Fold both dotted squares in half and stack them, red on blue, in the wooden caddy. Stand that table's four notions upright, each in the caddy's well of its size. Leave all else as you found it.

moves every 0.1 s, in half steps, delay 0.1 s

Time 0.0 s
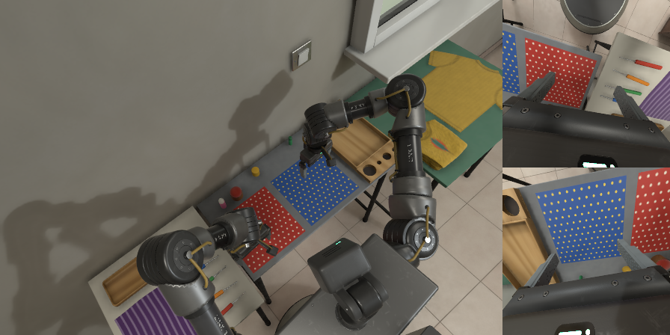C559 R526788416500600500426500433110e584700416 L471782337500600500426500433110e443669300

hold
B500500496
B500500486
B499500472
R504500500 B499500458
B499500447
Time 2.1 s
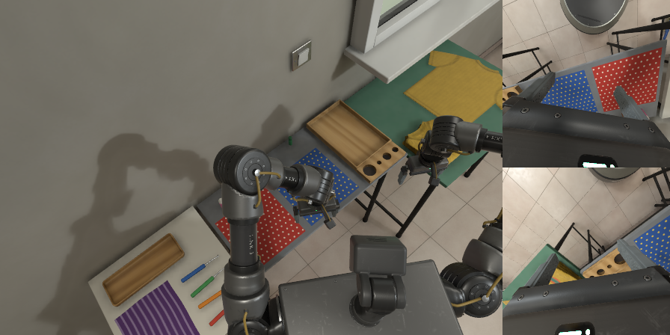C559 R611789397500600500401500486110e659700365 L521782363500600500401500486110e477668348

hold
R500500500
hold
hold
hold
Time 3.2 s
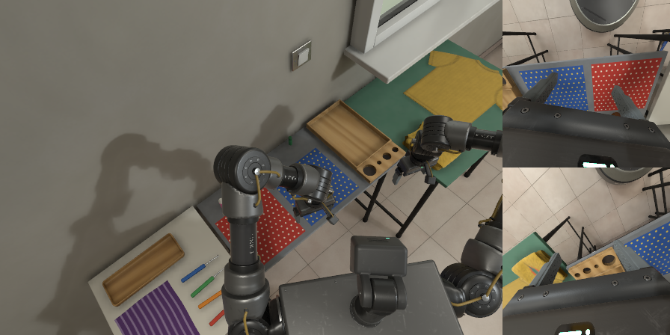C559 R603791401499600503408500461098e653701370 L520785368499600503408500461098e476671350

R402524551509408509493e427506539 L477534558510410507493e504550536
R402524551509408509500e427510537 L478534556509410509500e503556538
R402524551506410510492e424516535 L478534556506410510492e512556533
R400522552505410512500e418518535 L478532556504410511500e509564536
R402522551503410513493e410520531 L478532556503410513493e509570536
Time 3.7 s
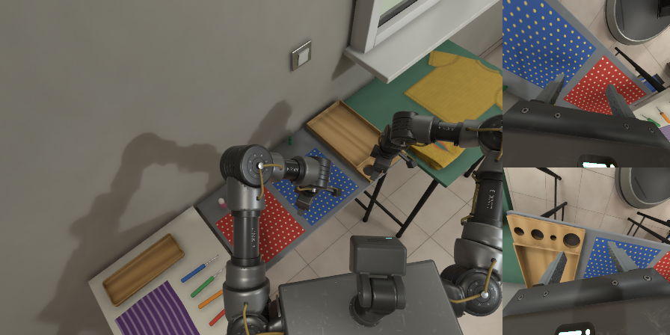C559 R578797414489599504463500407076e634703380 L514793382488599504463500407076e478684358

R405522551501412512500e398520529 L477534555501412512500
R405526551501412512495 L477536554501414512495e513578531
R411534547499420511500e381546523 L479544550499420511500e514586530
R423550542497428510500e379568517 L483558543498430508500e520588526
R444568530497448505500e400576512 L487574534497450505500
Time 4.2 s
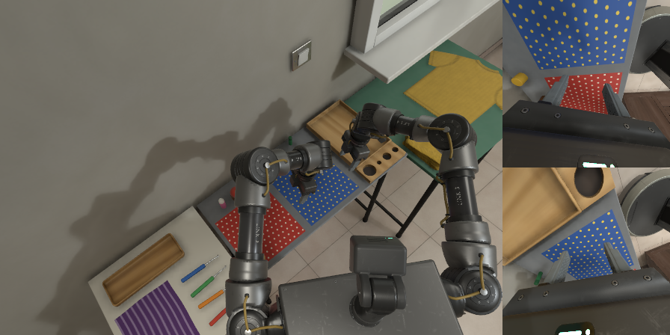C559 R554803427480598492538500407064e607710387 L508802396480598491538500407064e481703367

R465578520500466504500e422582503 L494582521498468504500
R483572507501484503500 L497574510499484502500
R495556502502494501497 L499556502502494501497
R500532500 L500530500502500501497
L500510500502500501497
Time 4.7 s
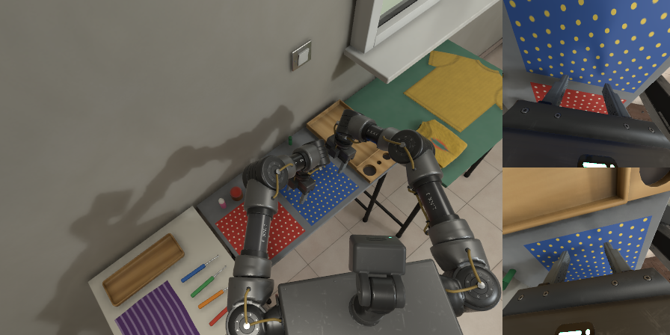C559 R546820432480597484562500421064e589728389 L506820401480597484562499421064e486721370

R500500500500502500500 L500500500
hold
hold
hold
R502508501 L500508500
R502518501 L498518499
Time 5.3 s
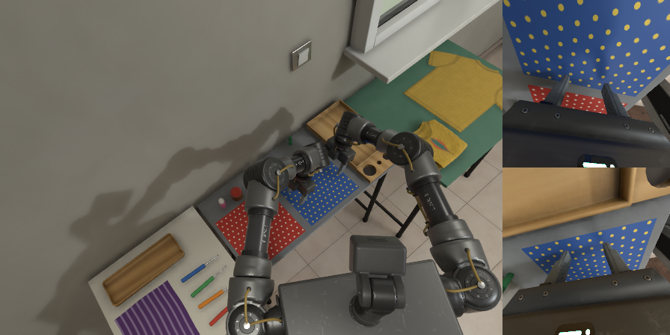C559 R546822432480597484561500421061e589729389 L506822401480597485562500421061e486722370

R501524498 L498524499500502500500e496526503
R500520500500500500492 L499520502500502500492e496528503
R500512500
R500504500500500500483 L500504500500500500483
hold
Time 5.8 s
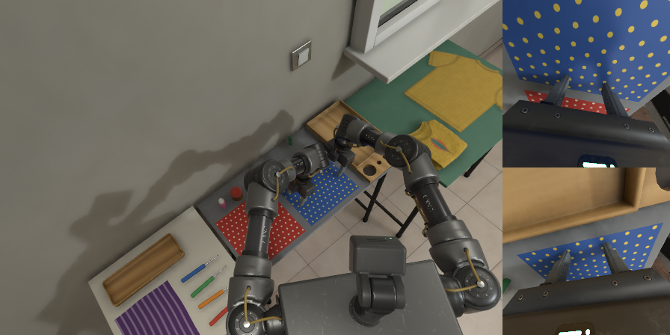C559 R546826432480597484561500421054e588732389 L506825401480597485561500421054e486726371

R499504502500500500490 L497504501500498500490
hold
R500504500500498500490 L497504501500498500490
R500504500500500500490 L498504499500500500490
R500504500500500500490 L500504500500500500490
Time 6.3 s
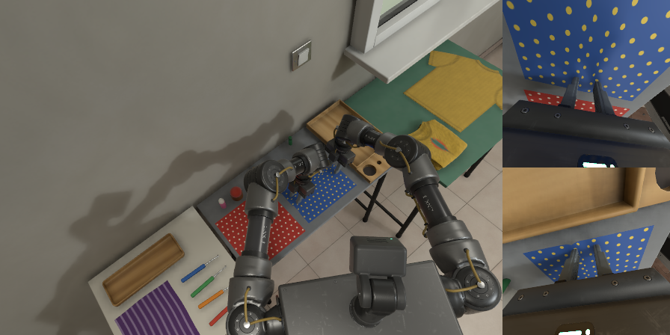C559 R546826431480597484562500421025e588732389 L506825401480597485562500421025e485727371

R500504500500500500490 L500504500500500500490
R500504500500500500492 L499504502500500500492
R499504502500500500492 L500504500500502500492
R499504502500500500503 L500504500500502500503
hold
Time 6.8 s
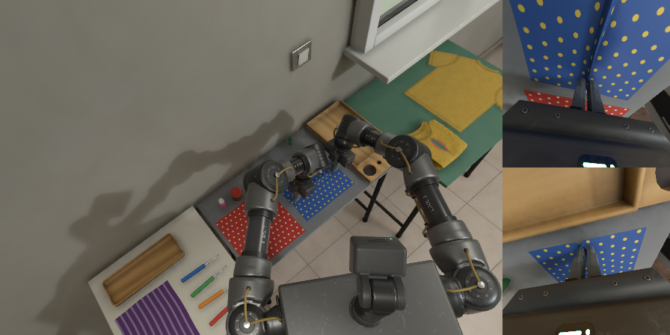C559 R546826432480597485562500421005e588732389 L506825401480597485561500421006e485726371

hold
R500504500500500500495 L498502499500500500495
hold
hold
hold
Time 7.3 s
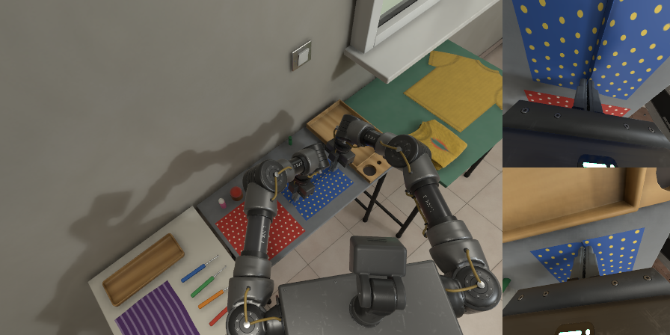C559 R546826432480597485562500421002e588732389 L506825401480597485561500421001e485726371

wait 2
R500478500 L500478500
R500450500 L500450500
R500416500 L502418501
R500400496 L501400498
R500388496500504500500 L498390499499502502500
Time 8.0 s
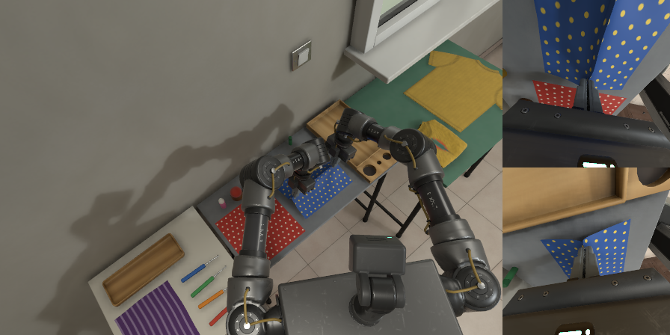C559 R546814432480597485562501421002e590726389 L506814401480597485561500421001e483720370

R501388494500508500500 L495388502497506501500e504414479
R505388485498516499500 L489390508498516499500e509406473
R508394475498524499500 L486394511500524500500
R507412472500524500500 L486412511500524500500
R507436477500520500500 L487434509499522502500
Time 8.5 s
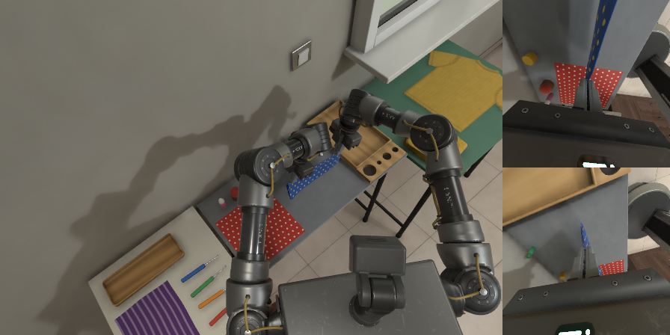C559 R547787428478597488551500414002e598707386 L504787403479597488551500414001e483698365

R504468488498512499500 L490466506
R502490496
hold
hold
hold
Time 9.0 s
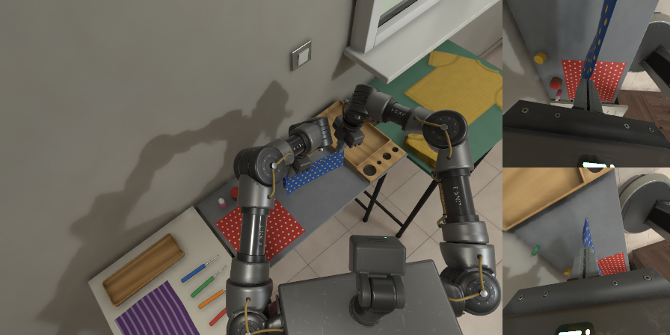C559 R547781426478597489544500410002e603701385 L502781404477597489544500410001e484692362

hold
hold
hold
hold
hold
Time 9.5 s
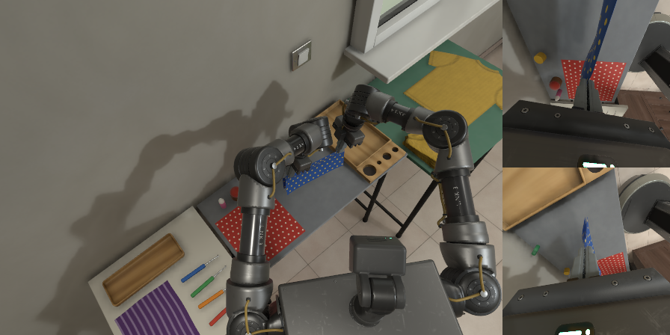C559 R547781426478597489545500410002e603701385 L503781404477597489545500410001e484692362

R500498500 B500500499
B501500497
B502500495
R500500500 B503500494
B504500492
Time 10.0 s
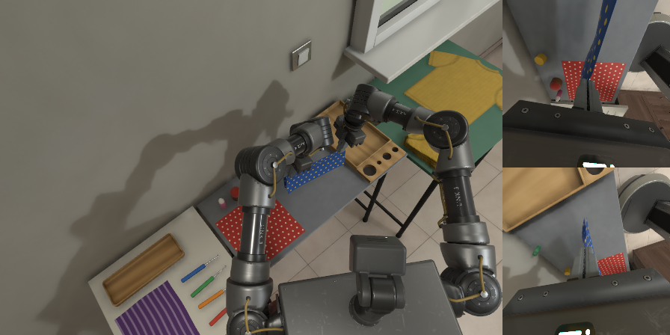C559 R549781426478597489544500410002e604701385 L504781404477597489544500410001e485692363

B504500490
B505500489
B505500488
B506500487
B507500485
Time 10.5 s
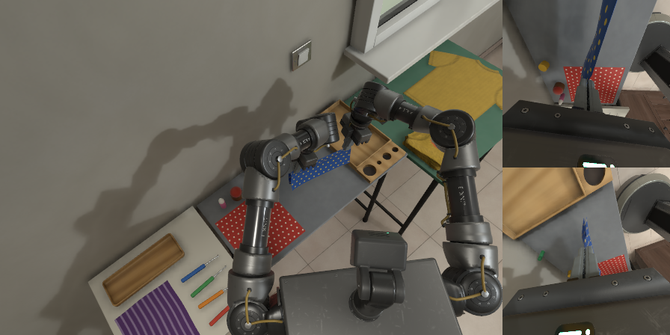C559 R554781428477597490540500409002e607701385 L509781408477597490540500409001e488692367

B507500484
B507500483
B507500483
B508500482
B508500482
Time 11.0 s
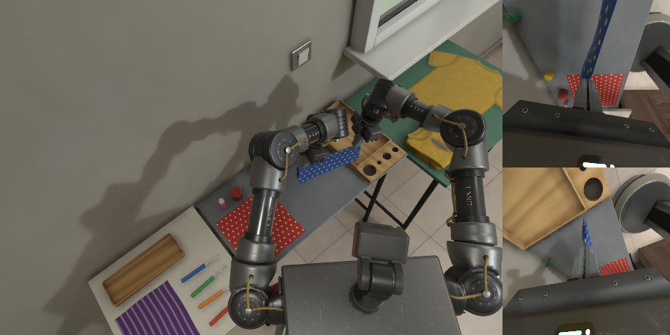C559 R564781431477597491535500406002e614701384 L517781414476597491535500406001e493692374

B508500482
B508500482
B508500482
B508500482
B508500482
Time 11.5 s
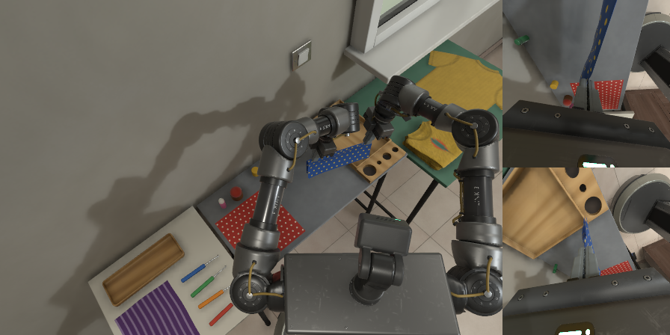C559 R574781433476597493529500404002e621701383 L526781419475597493529500404001e500692381

B508500483
B507500484
B507500485
B506500486
B506500487
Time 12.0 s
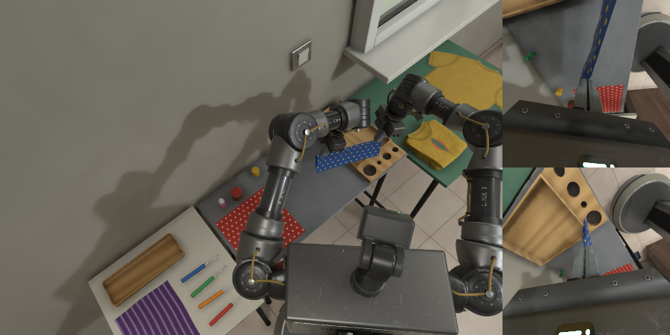C559 R583781435476597494523500403002e627701382 L534781424475597494523500403001e507692387

B505500488
B504500490
B504500492
B503500493
B502500494
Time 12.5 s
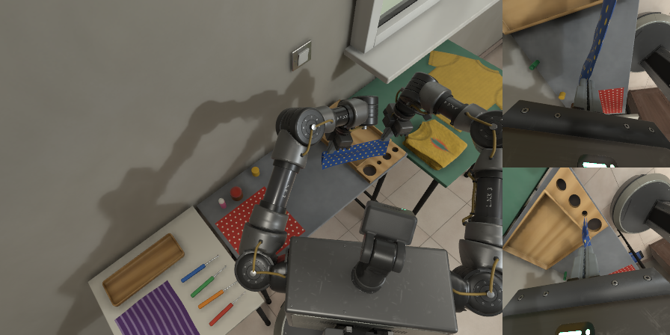C559 R589781435476597495519500402002e631701381 L540781426475597495519500402001e511692391

hold
B501500498
hold
hold
hold
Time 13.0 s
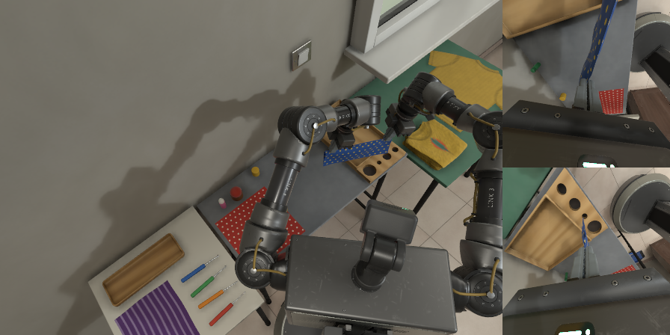C559 R591781435476597495518500402002e633701381 L541781427475597496518500402001e513692392

hold
hold
hold
hold
hold
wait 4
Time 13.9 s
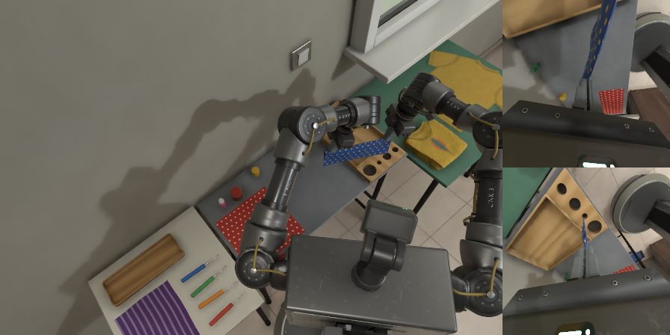C559 R591781435476597495518500402002e633701381 L541781427475597496518500402001e512692392

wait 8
B500500496
B500500492
B500500490
B500500493
hold
hold
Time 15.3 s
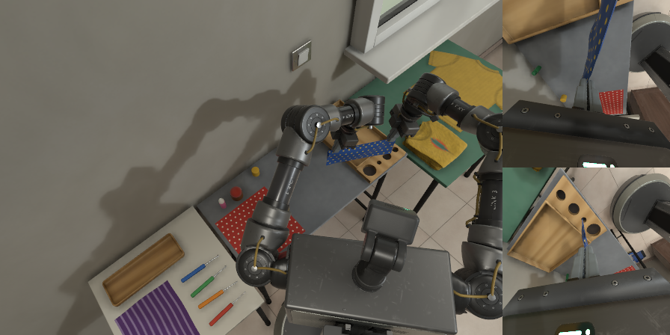C559 R594781434475597496516500401002e635701379 L544781426475597496516500401001e515692392

hold
hold
hold
hold
hold
